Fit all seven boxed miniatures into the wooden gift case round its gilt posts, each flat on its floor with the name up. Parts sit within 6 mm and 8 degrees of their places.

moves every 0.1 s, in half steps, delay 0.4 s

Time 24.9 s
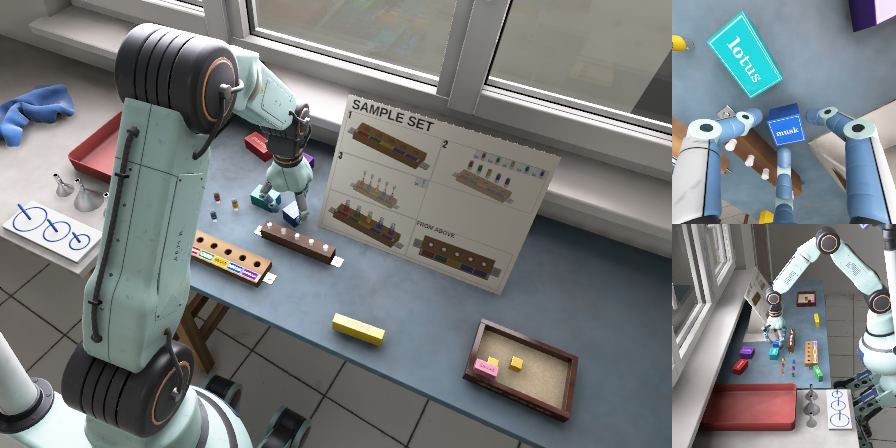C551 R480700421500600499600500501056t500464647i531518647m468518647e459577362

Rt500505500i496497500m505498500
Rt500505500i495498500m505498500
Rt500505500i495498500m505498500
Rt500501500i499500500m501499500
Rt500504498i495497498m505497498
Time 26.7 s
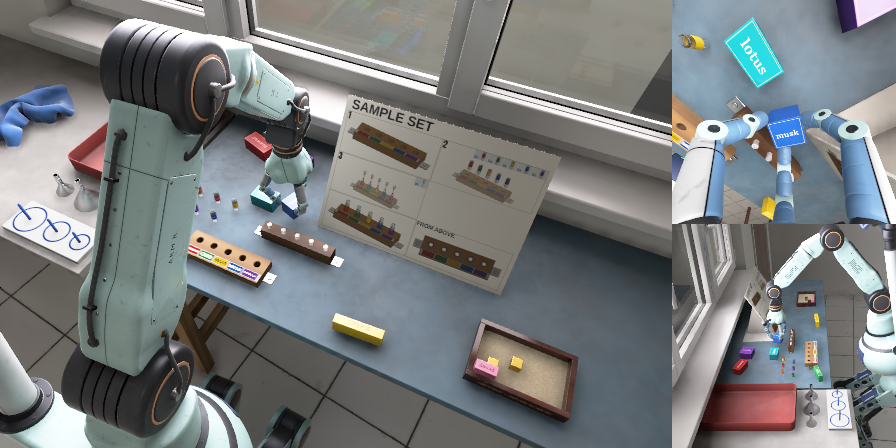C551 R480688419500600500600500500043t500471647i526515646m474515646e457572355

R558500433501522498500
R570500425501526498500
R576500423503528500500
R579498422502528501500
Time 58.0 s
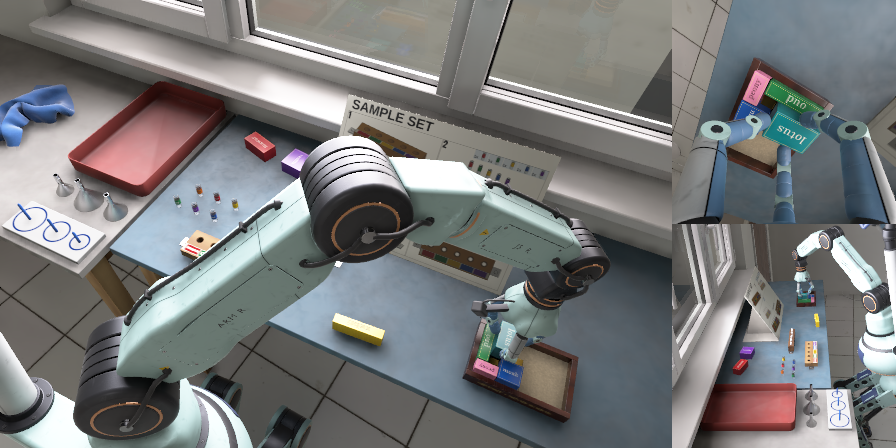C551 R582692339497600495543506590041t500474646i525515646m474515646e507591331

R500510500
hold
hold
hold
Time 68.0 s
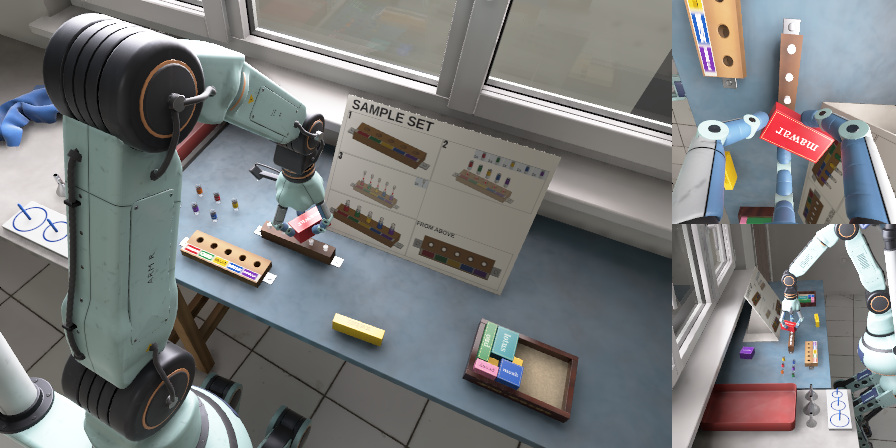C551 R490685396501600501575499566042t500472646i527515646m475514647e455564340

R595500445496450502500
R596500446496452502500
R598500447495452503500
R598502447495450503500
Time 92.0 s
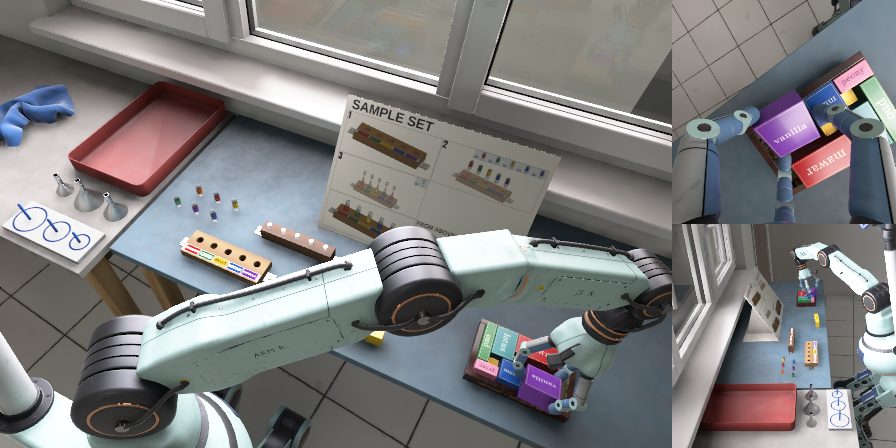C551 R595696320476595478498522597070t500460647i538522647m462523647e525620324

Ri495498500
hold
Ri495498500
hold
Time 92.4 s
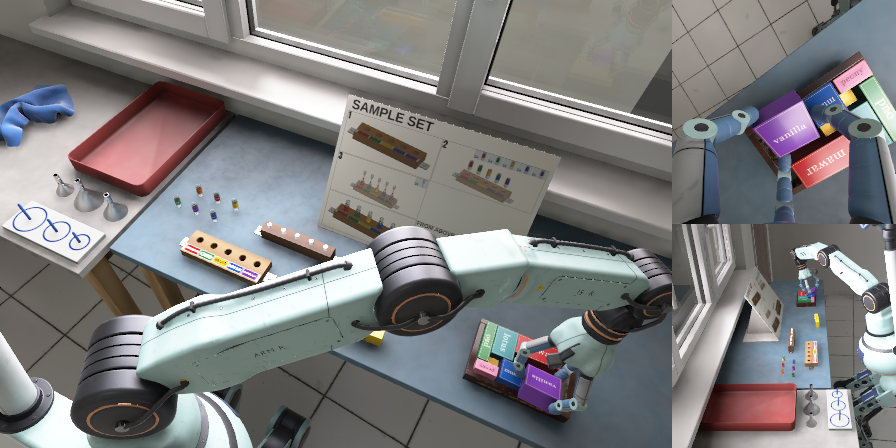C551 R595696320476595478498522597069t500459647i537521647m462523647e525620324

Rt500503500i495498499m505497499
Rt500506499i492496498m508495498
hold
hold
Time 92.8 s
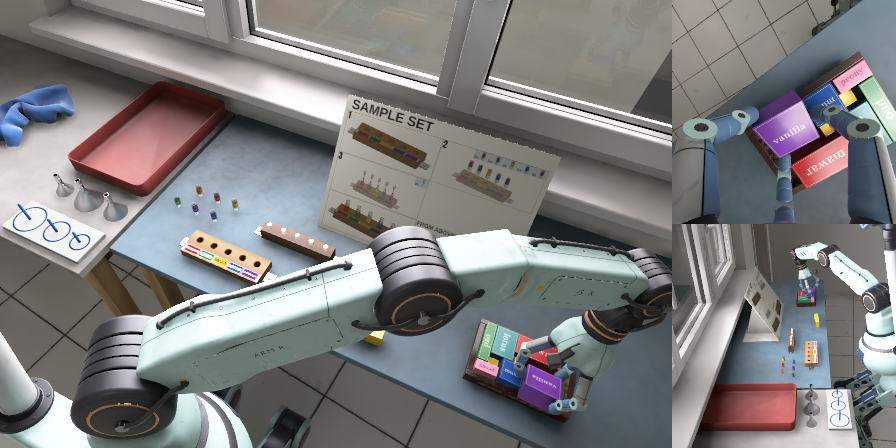C551 R595696320476595478498522597068t500459647i536520647m462523647e525620324

hold
R501496498
R502490497
R502488497504498498500
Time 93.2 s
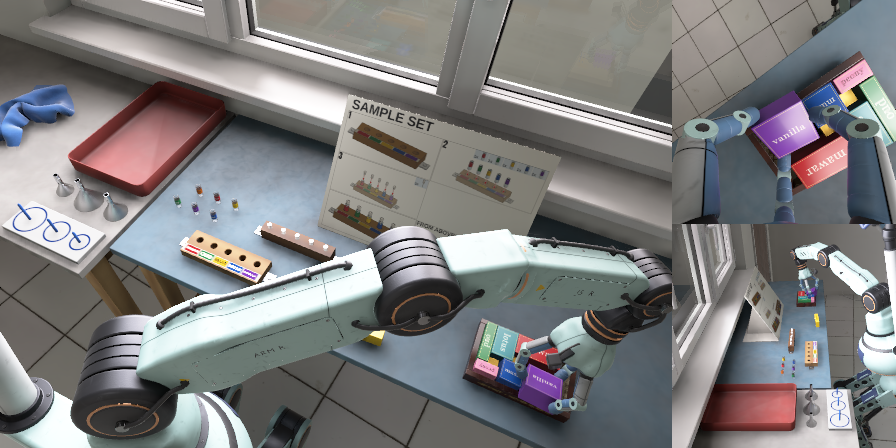C551 R595696320476595478498522597065t500460646i534519646m463522646e525620324

R501490498508498496500
R500494500513496493500
R502496501519496492500
R502496501519496492500
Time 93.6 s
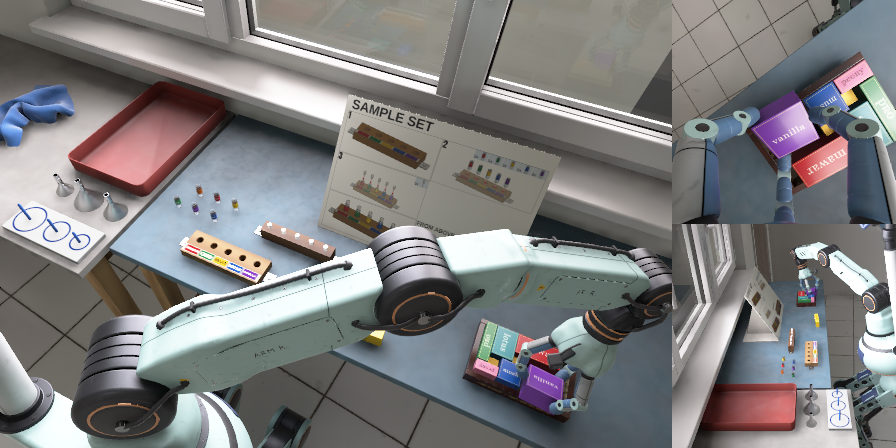C551 R595695320476595478498523597065t500460646i534519646m463522646e525619324

R500498500519496492500
R499498502520496491500
R500498500520496491500
R500498500519494492500
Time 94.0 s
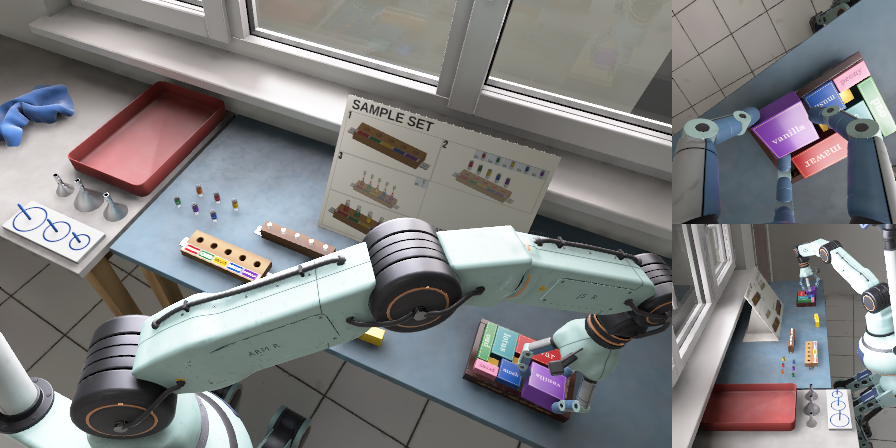C551 R595694320481597486496513599065t500460646i534519646m463522646e523613322

R500500500519494492500
R500498500519496492500
R500498500516498492500
R502500501511498496500
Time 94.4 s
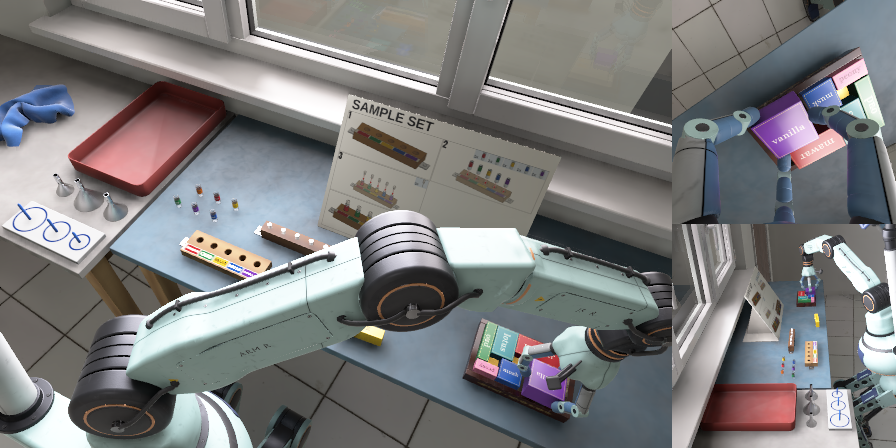C551 R596693321487599500493499600065t500460646i534519646m463522646e520606319

hold
hold
hold
R498498503
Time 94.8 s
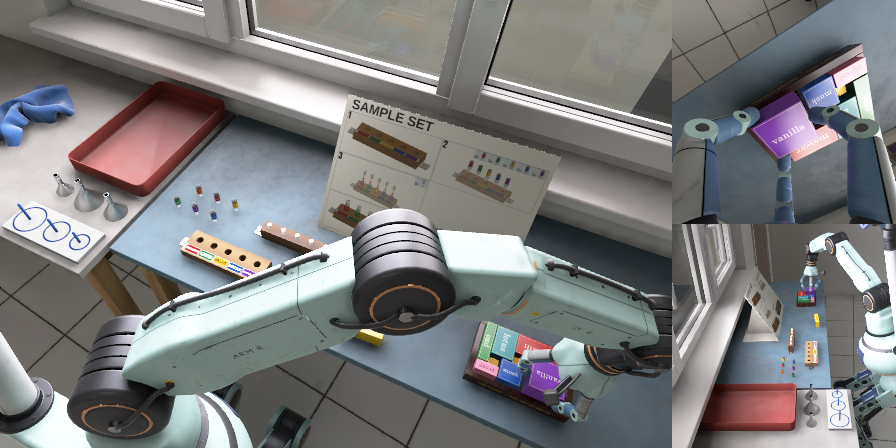C551 R596693321493599514489485598065t500460646i534519646m463522646e518602316

R498498506500500497500
R499500507
R499502504
R499506502
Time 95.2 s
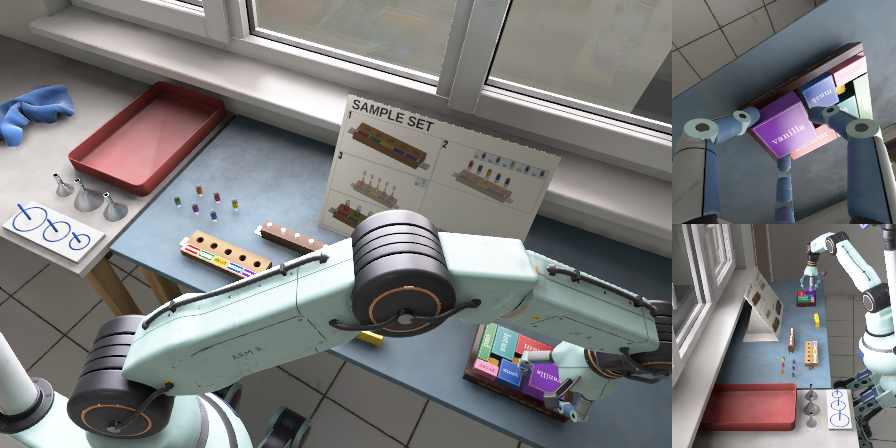C551 R596693321493599515489484598065t500460646i534519646m463522646e518602316

R500506500
R500508500
R500508500
hold
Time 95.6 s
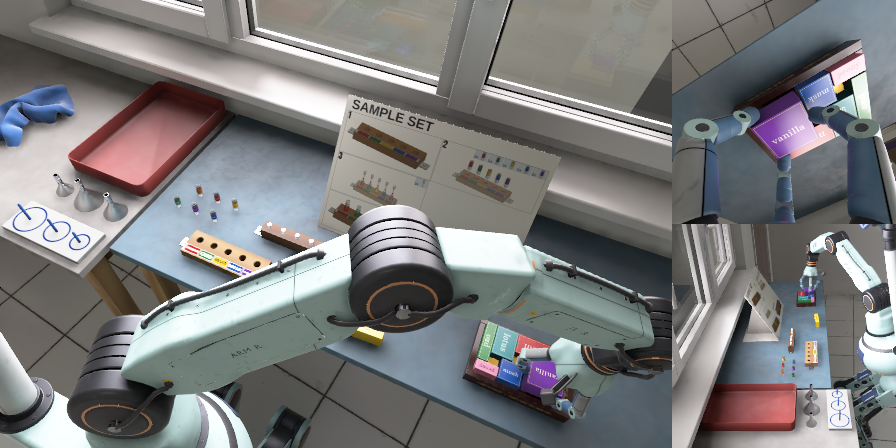C551 R596694323494599515489484598065t500460646i534519646m463522646e518601316

hold
R497500500500502503500
R494500501t500504499i496498499m505497499
R496500499499500502500t500501500i499499500m502499500
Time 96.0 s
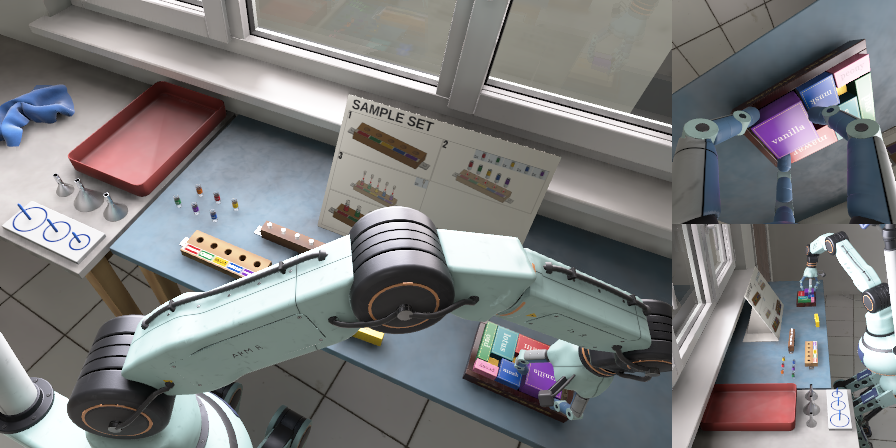C551 R596695323494599515489484598065t500460646i534519646m463522646e518602316

Rt500499500i501501500m500501500
Rt500497500i503502500m498502500
Rt500495500i505503500m496502500
Rt500493500i506504500m494503500
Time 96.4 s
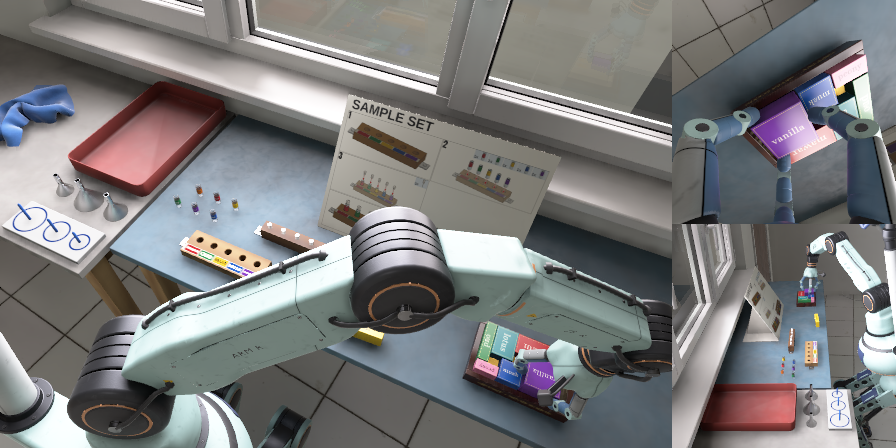C551 R595695323493599515490484598065t500460646i534519646m462522646e518602316

Rt500495500m494503500
Rt500498500i502502500
R500498500m500500501
R500484500m503498500
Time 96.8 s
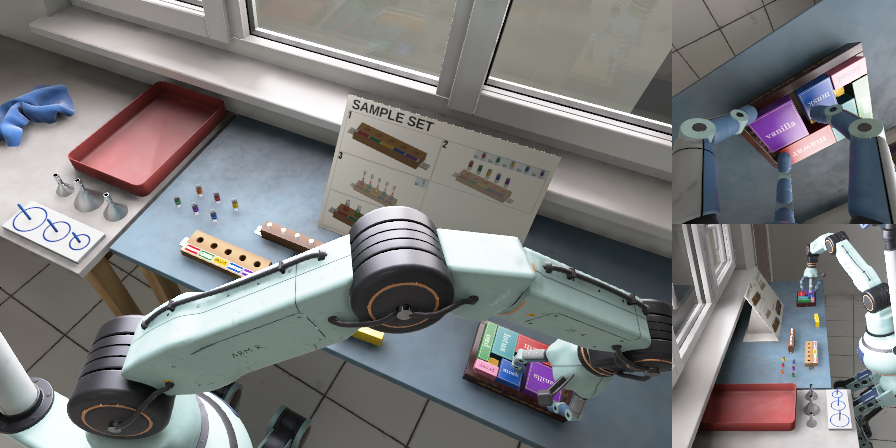C551 R595695323493599515489485598073t500456647i538521646m460523646e518602317

R499472502
R492470504500502500500
R478476508499504502500t500506500i495497500m505497500
R452482518497508500500t500512500i490494500m510494500
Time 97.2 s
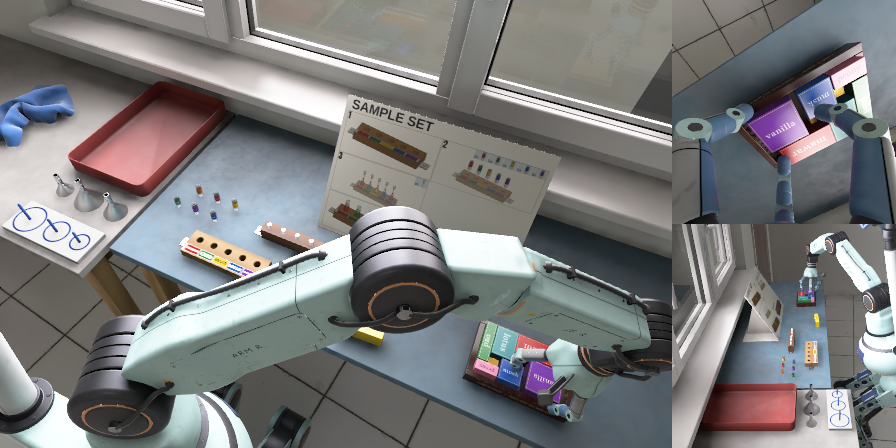C551 R595695323493599515489485598080t500453647i541523646m456525647e518602317

R426488529496512499500t500512500i490494500m510494500
R409492535493516499500t500507500i491495500m510494500
R403496538492516501500t500504499i495497499m505497499
R401498539494518501500t500503500i497498500m503498500
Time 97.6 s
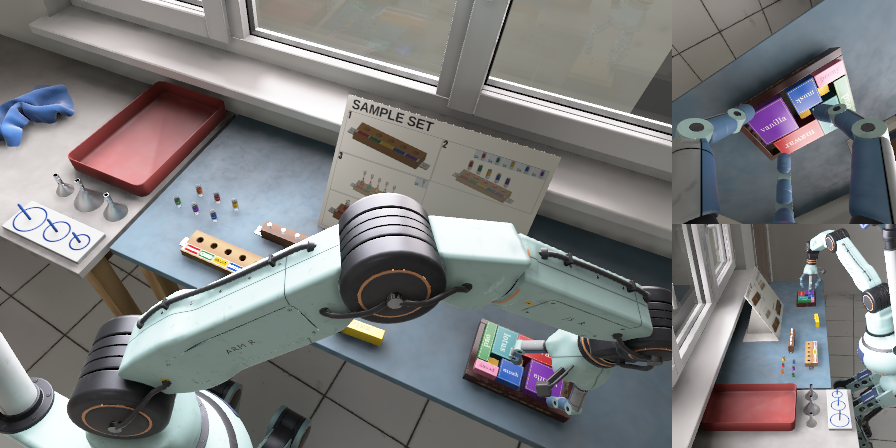C551 R590689325493599514493486599068t500459647i536521646m463522647e513594318

R399500537494518501500t500503499i497499499m503499499
R399500537494516501500t500505499i494497499m506497499
R401500539493516499500t500501500i498499500m502499500
R402500537493518499500t500504500i495497499m505497499
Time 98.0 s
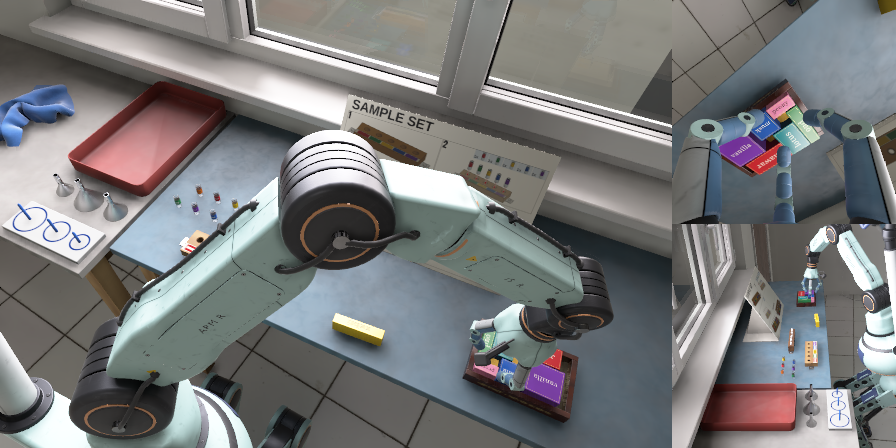C551 R572688331496599510503490599050t500466646i528516646m471517646e502583323

R401498539494518501500t500498501i503502501m498501501
R401498539494516501500
R403500538494516501500i504502501
R405504537494516501500
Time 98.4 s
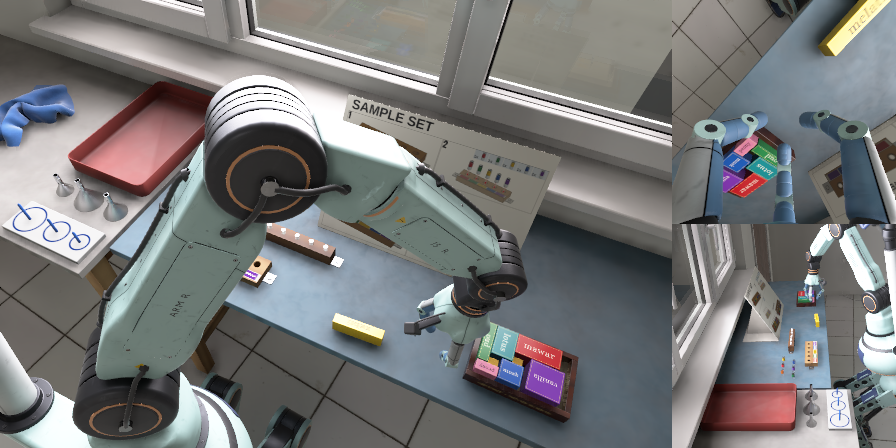C551 R550688339498600506516494598042t500470646i525514646m475515646e486572328

R414508531496516499500
R437514524497512500500
R463518514499506502500
R485514506499502502500
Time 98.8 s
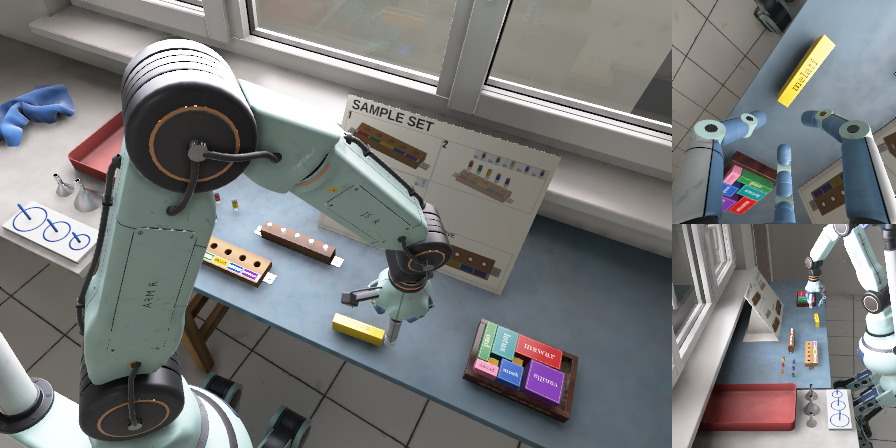C551 R526688348500600502531499595046t500468647i527516646m473515646e467564331

hold
hold
hold
R501510498
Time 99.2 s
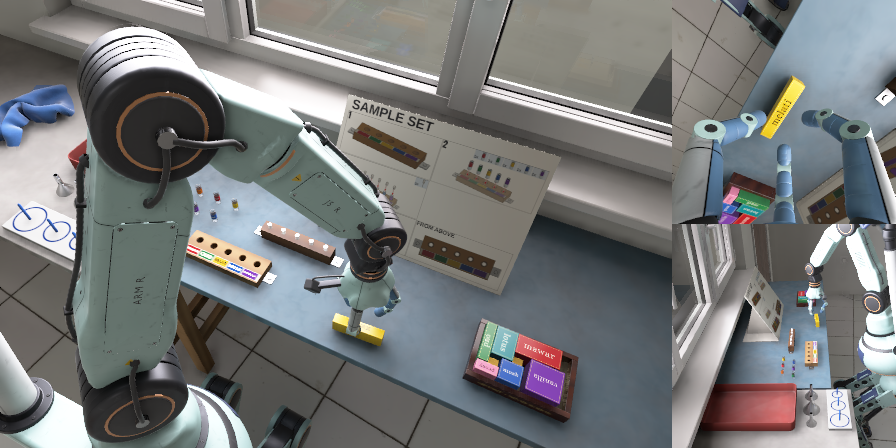C551 R516691351500600500536500593046t500468647i527516646m473516646e463562331

R501522498
R501528498
R500526500
R500524500
R500522500
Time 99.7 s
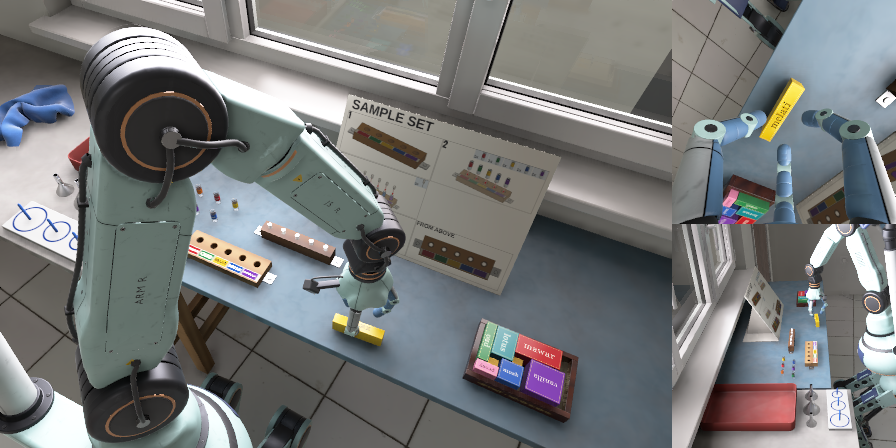C551 R516693351500600500536500593046t500468647i527516646m473516646e465563332

R500514500
hold
hold
Rt500505500i496498500m504498500
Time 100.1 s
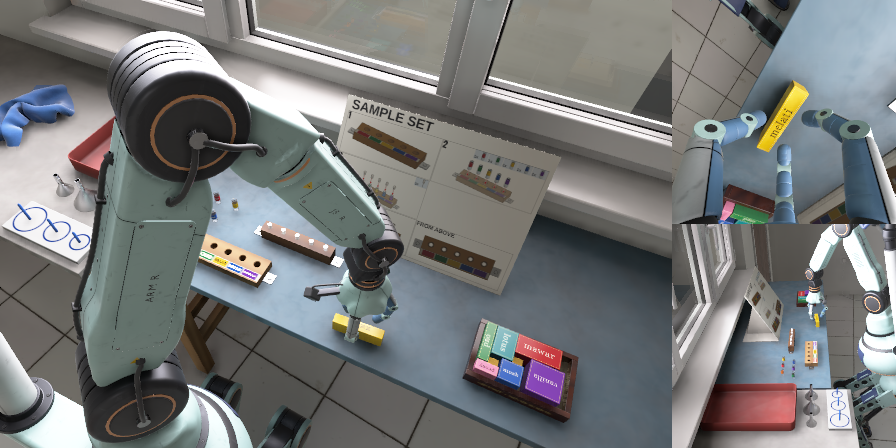C551 R517698351500600500536500593046t500468647i527516646m473516646e468565334

hold
Rt500505500i496498500m504498500
Rt500505500i496498500m504497500
Rt500505500i496498500m504497500
Rt500505500i496498500m504497500
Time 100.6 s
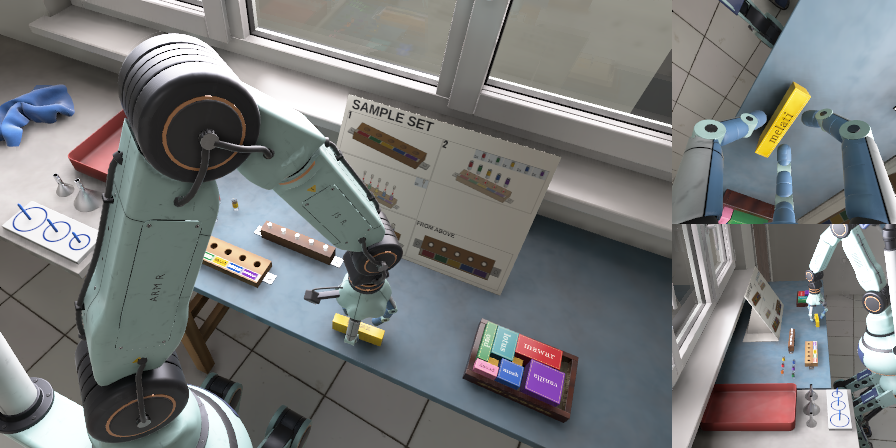C551 R517700351500600500536500593042t500471647i526515646m475515646e469566334

Rt500505500i496497500m504498500
Rt500503500i496497500m504498500
Rt500499500i496497500m499500500
Ri495497500m499500500
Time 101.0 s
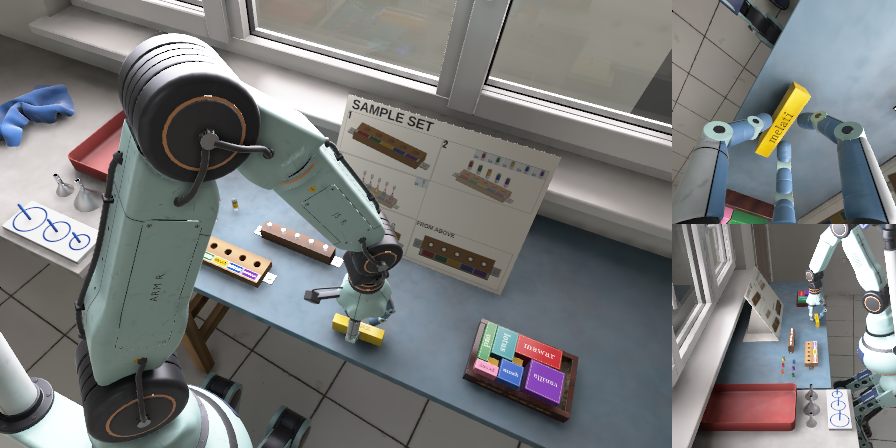C551 R517700351500600500536500593031t500477647i521512646m480512647e469566334

Rt500500499i495496499
Ri495496499
Rt500502499i498498499m502499499
Rt500504499i498498499m504498499
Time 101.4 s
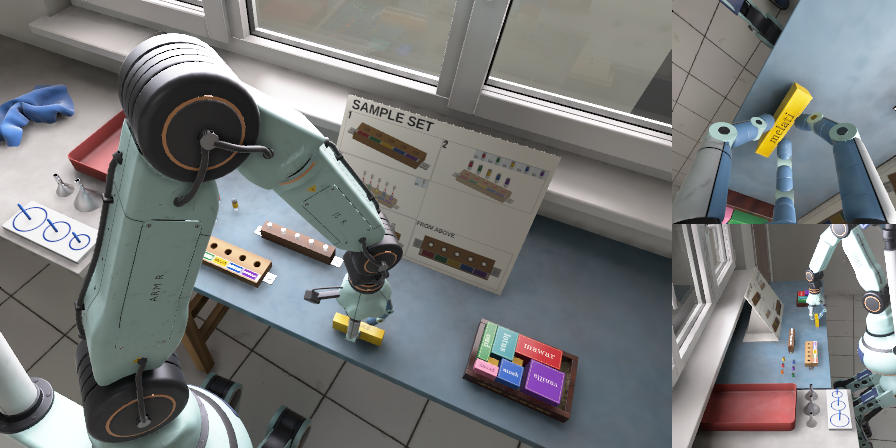C551 R516699351500600500536500593027t500478647i518511647m482511647e469566334

hold
Rm502498499
hold
hold
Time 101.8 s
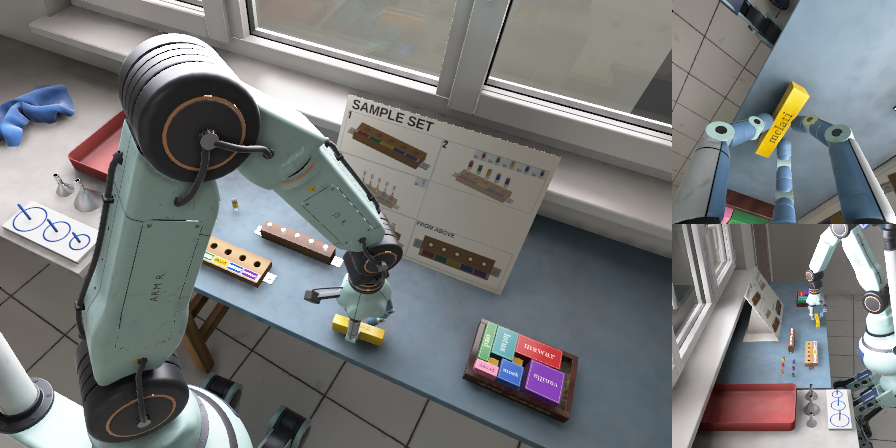C551 R517700351500600500536500593025t500477647i515509647m482511647e469566334

R500480500
R504460498500502500500
R515440494500508500500
R530434491500516500500
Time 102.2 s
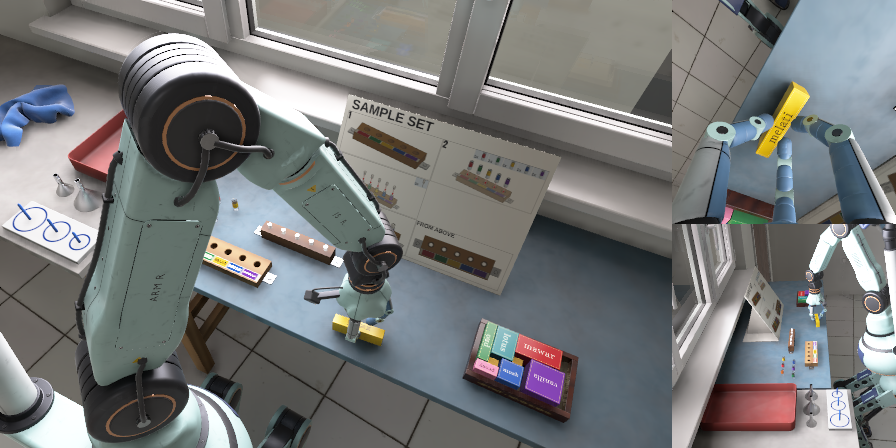C551 R517700351500600500536500593023t500478647i514509647m483510646e469566334

R551444484500526500500
R571462477499538502500i499497499m500498500
R591480472497546500500
R598494470497550500500
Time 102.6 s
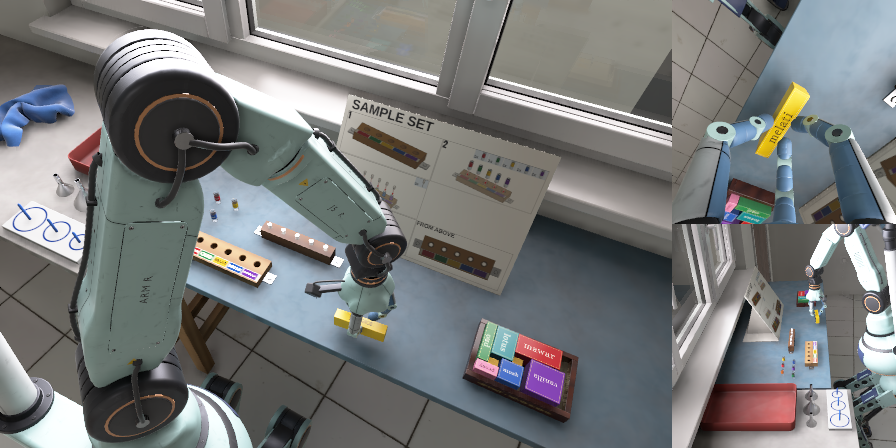C551 R519690350500600500540500592023t500478647i514509647m483510646e463562330

R602500468498554499500
R602500468498554499500
R602500468498554499500
R599500468497552498500
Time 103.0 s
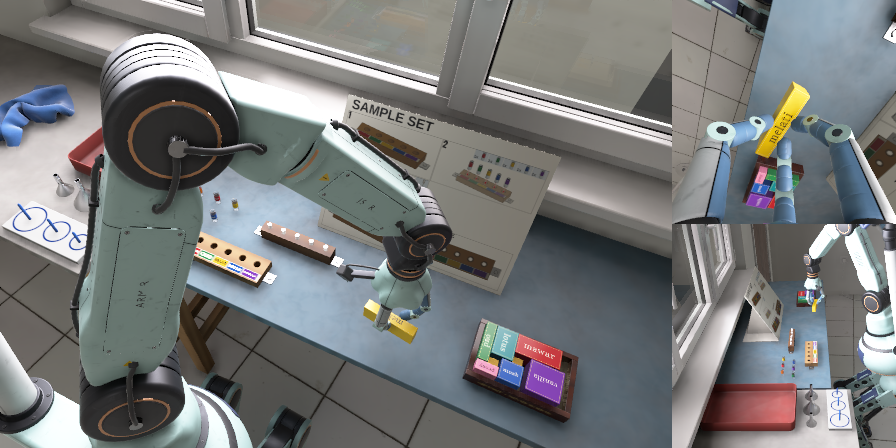C551 R535682345499600499565501576023t500478647i514509647m483510646e472565330

R602500468497554498500
R602502468497552498500
R602502468497552498500
R600500467500552497500
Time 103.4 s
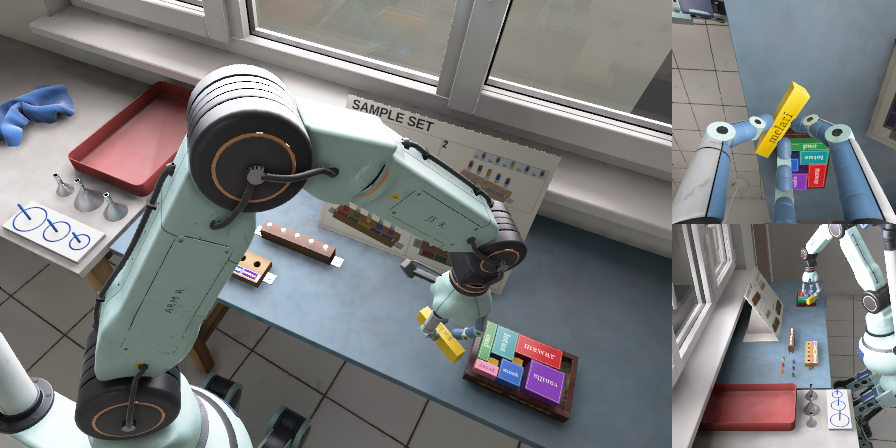C551 R557682339498600499590502544023t500478647i514509647m483510646e488573329

R602500468500554497500
R602502468497552498500
R595504470497550498500
R588504473498546496500
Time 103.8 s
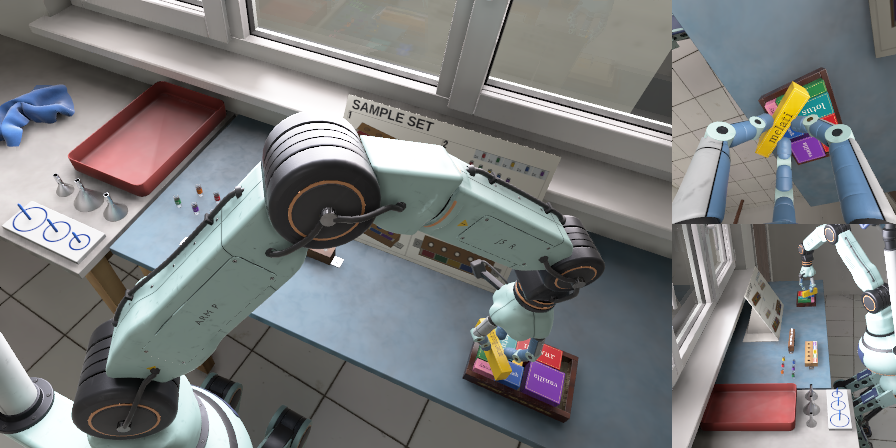C551 R577682333498600497599502510023t500478647i514509647m483510646e500582327

R560508482498532496500
R537514489500518497500
R517518495500508497500
R506518499
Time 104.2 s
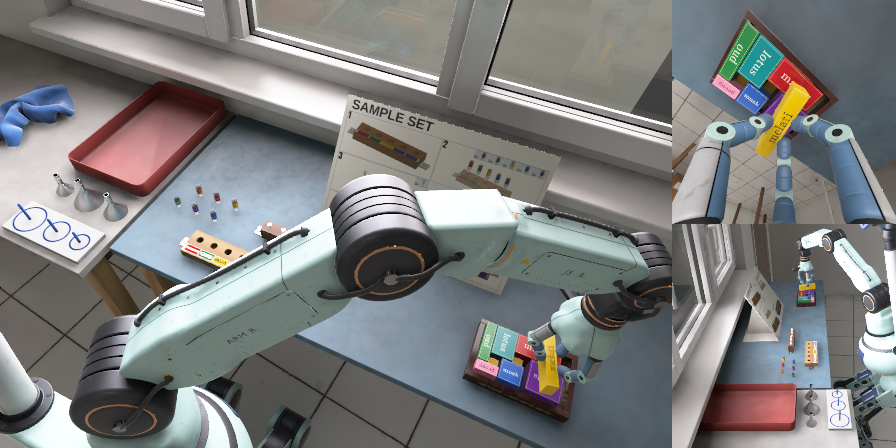C551 R598683326497600497596502471023t500478647i514509647m483510646e515599322

R502510501
R500504500
hold
hold
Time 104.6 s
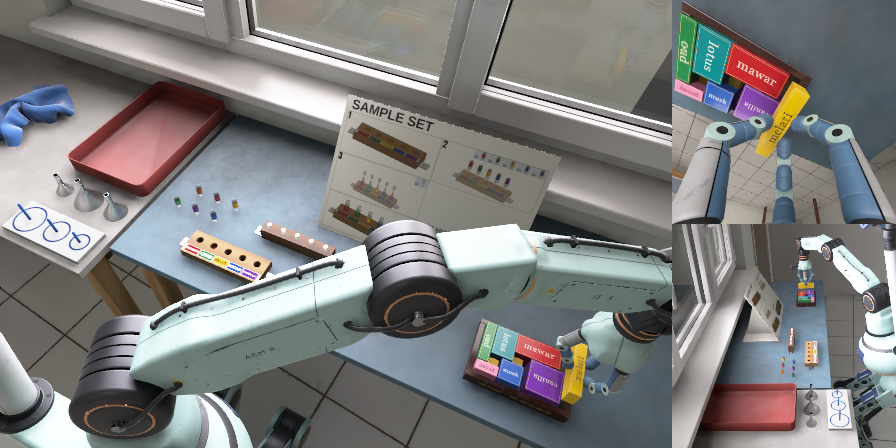C551 R607686323498600497589500455023t500478647i514509647m483510646e523612320

R500502500499498502500
R500508500
R502512501
R500514500
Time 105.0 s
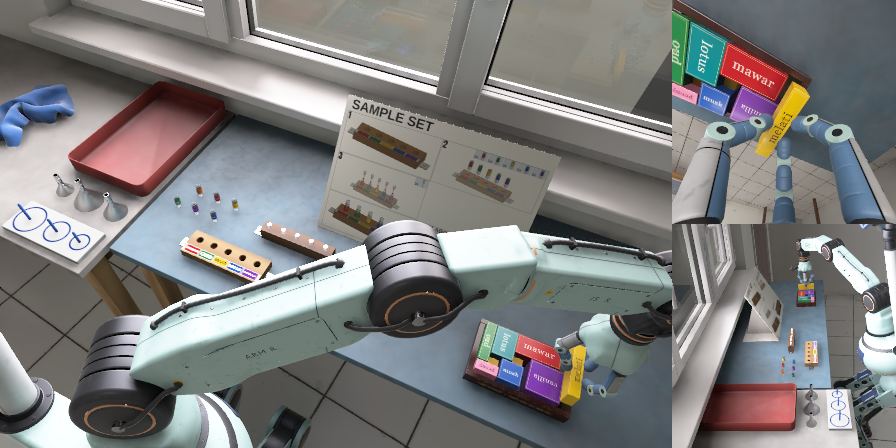C551 R608687323499600497590500456023t500478647i514509647m483510646e522612320

R497514500
R496512502
R498512503
R499512502
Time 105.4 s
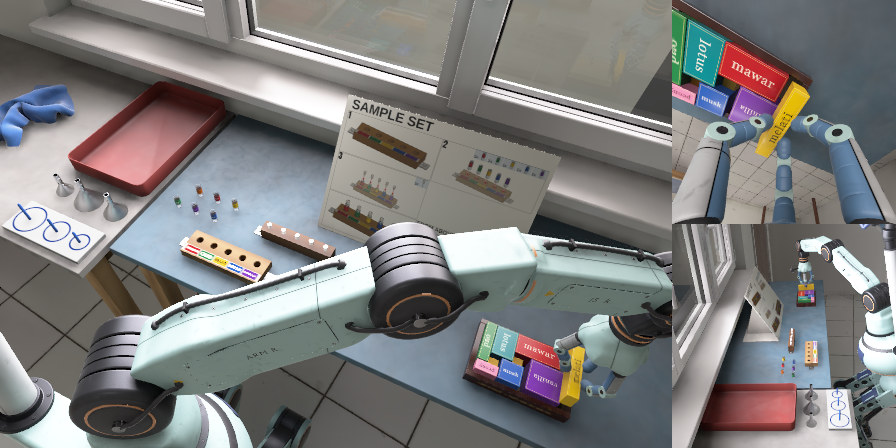C551 R608689323498600496590500456023t500478647i514509647m483510646e523613320

R500512500
R500510500
R499508502
R500508503
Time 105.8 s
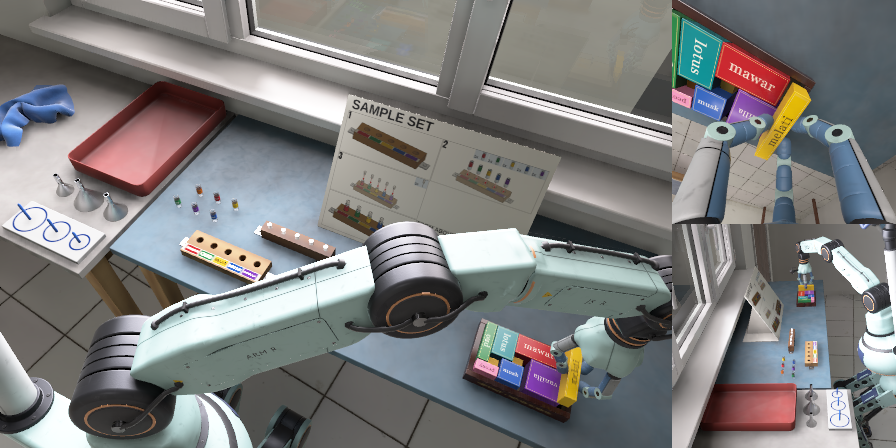C551 R607691323498600496590500456023t500478647i514509646m483510646e523613320

R500512503
R502516501
hold
R500506500
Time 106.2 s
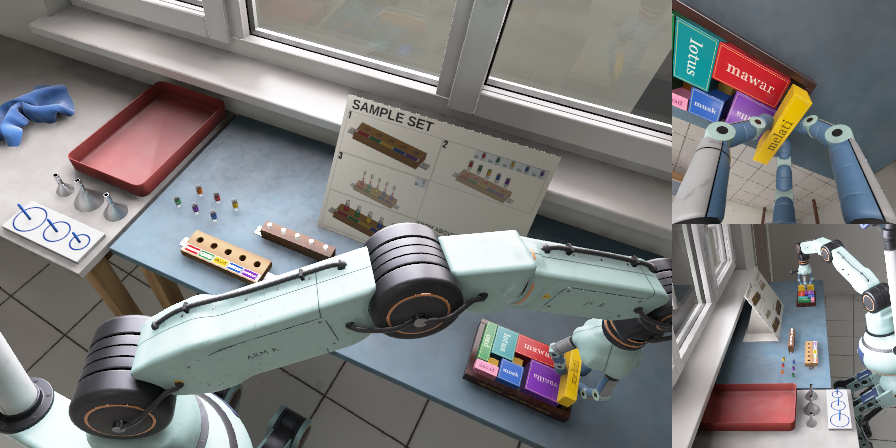C551 R607692323498600496590500456022t500478647i514509646m483510646e523613320

hold
hold
R495496503
R489490504498500499500
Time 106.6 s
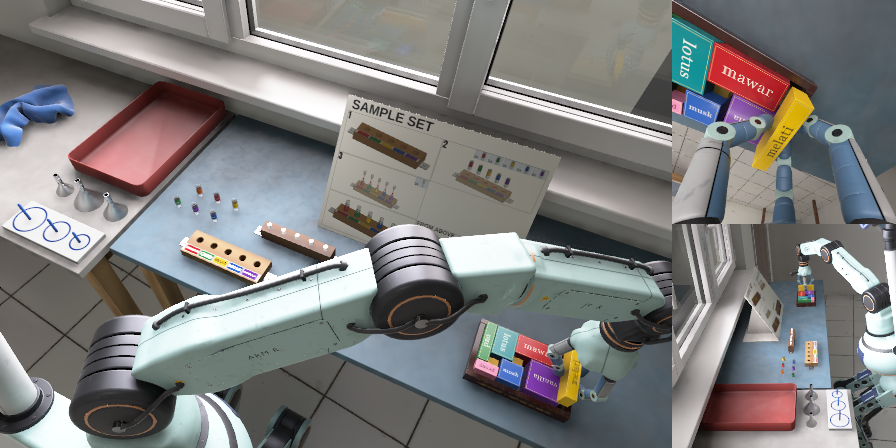C551 R607694324498600496590500456022t500478647i513509646m483510646e524614320

R483490509497500495500
R474496513496500492500
R479502511498500493500
R486506504t500503499i500498500
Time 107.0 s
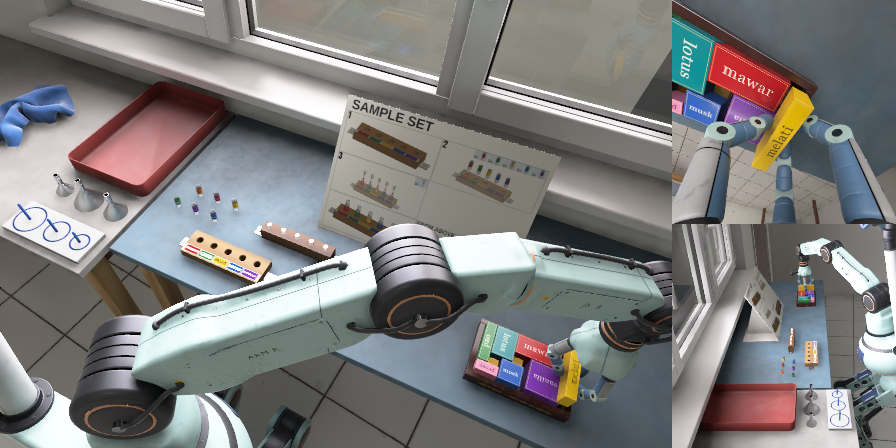C551 R607694324498600496590500456023t500478647i514509646m483510646e522612321

R494506501498500499500t500501500i500499500m500499500
Rt500499500i501501500m499501500
Rt500497500i503502500m497502500
Rt500495500i505502500m495503500
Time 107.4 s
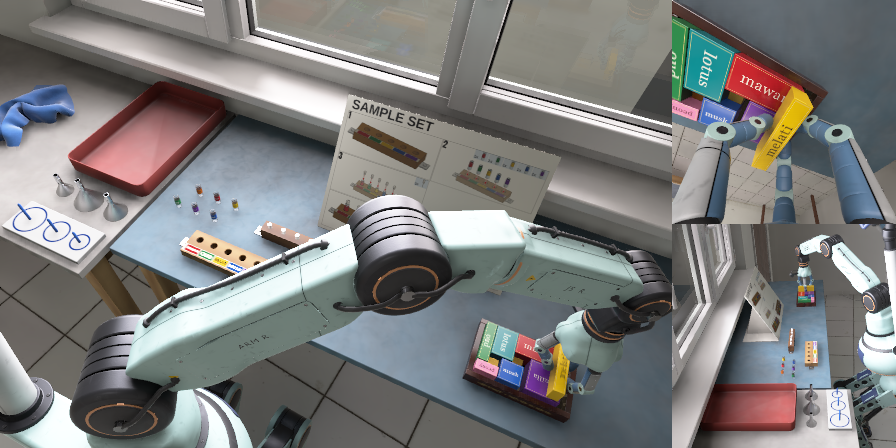C551 R603693326502600494590495456023t500478647i514509646m483510646e518605323

Rt500493500i510505500m493503500
Rt500497499i508504500
Ri506502500
hold
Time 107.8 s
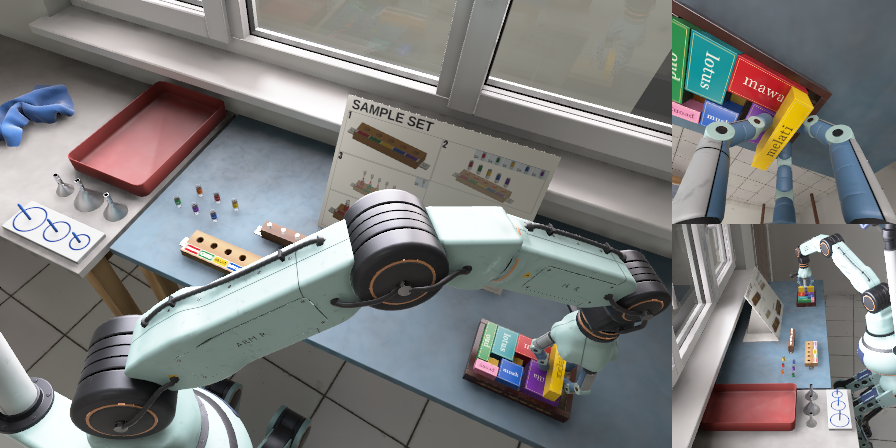C551 R602694326503600494590494456027t500475647i515511647m482511646e518604324

R500492500504500501500
R500482500508498503500
R500478497509496505500
R500482497508496503500
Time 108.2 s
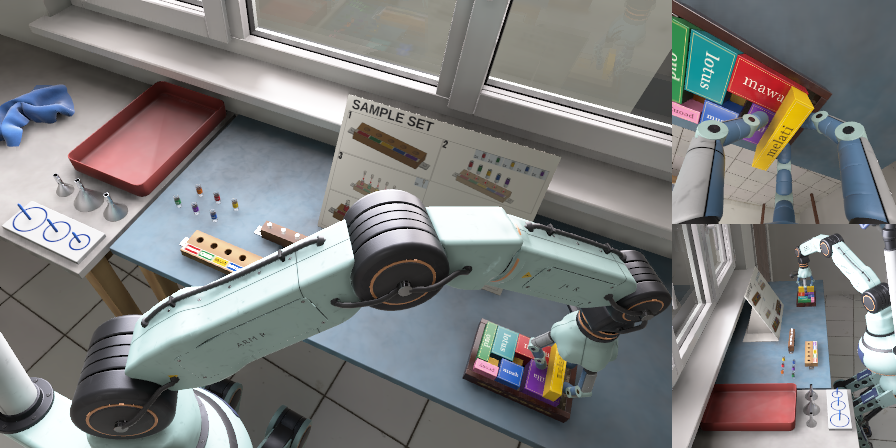C551 R602694326503600494590495456040t500471646i523514647m476514646e518604324

R498488499
R500494500502500501500
hold
hold
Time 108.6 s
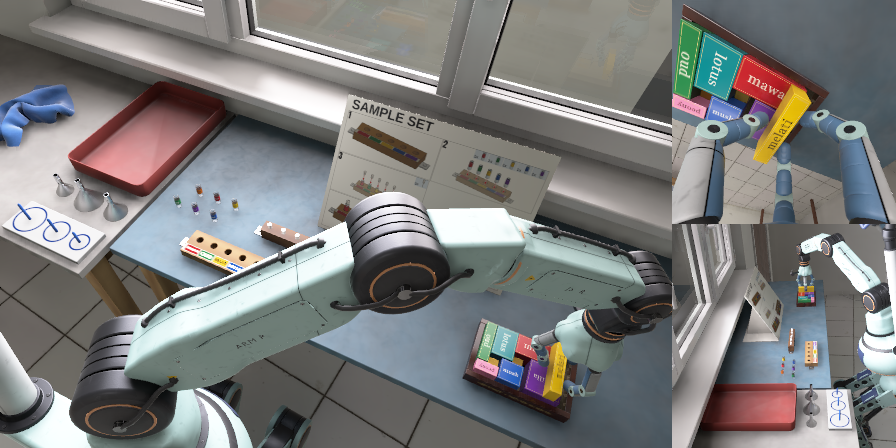C551 R602691326501600498590498457040t500471646i524514647m476514646e518603322

R498502499
R500504497t500504500i496498500m504498500
hold
Rt500504500i496498500m504498500
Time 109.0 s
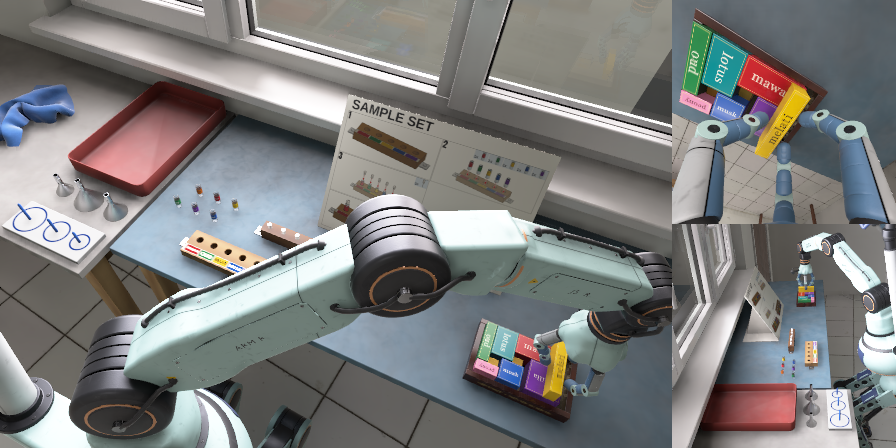C551 R602689326500600500591500458040t500471646i524514647m476514646e518603322

Rt500504500i496497500m504498500
Rt500504500i496497500m504498500
Rt500504500i496497500m504498500
Rt500499500i499500500m504497500
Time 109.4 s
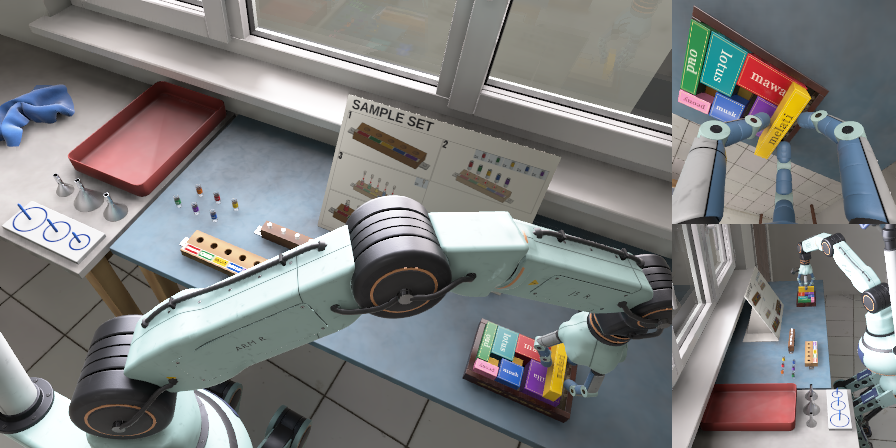C551 R602690325500600500591500458035t500474646i522513647m478513646e518603321

Rm504497500
Rm505497500
Rt500501499i499499499m501499499
Rt500505499i495497498m503498498
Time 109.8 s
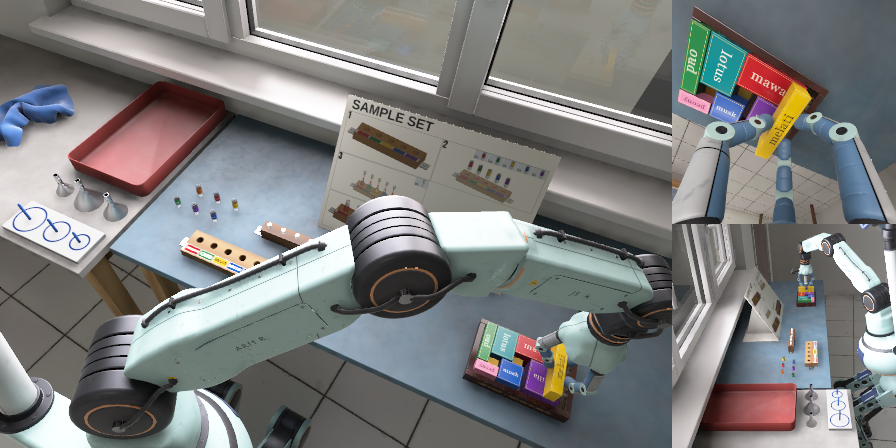C551 R602690325500600500591500458026t500478647i518510647m482511647e518603321

Rm502498498
Rt500504499
Ri498498499m502497499
hold
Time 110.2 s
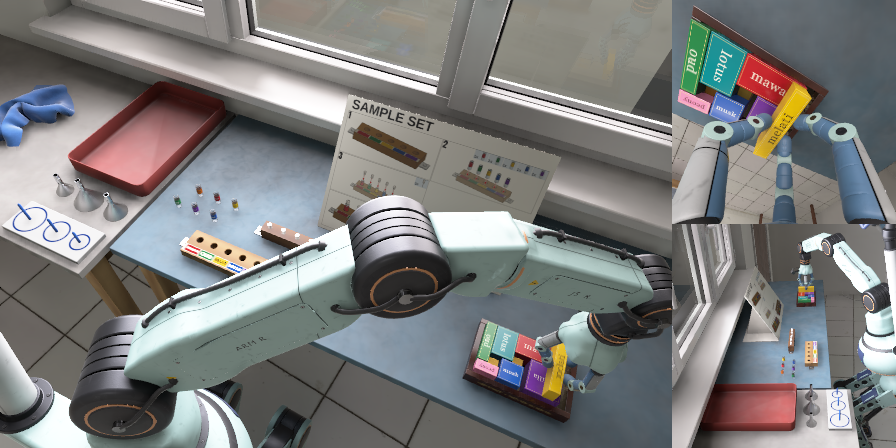C551 R602690325500600500591500458025t500476646i518510647m486509647e518603321

Ri499497500
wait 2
R506494499500498503500
R514488496499498504500m501496499
R527492488498498503500
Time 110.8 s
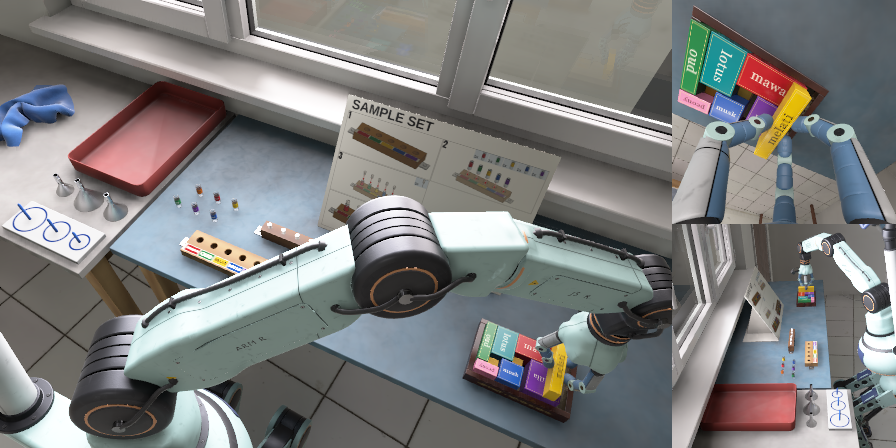C551 R602690325500600500591500458022t500477647i515509646m486509646e518603321

R538498484495500503500
R534504486
R523510490496500502500
R508516496
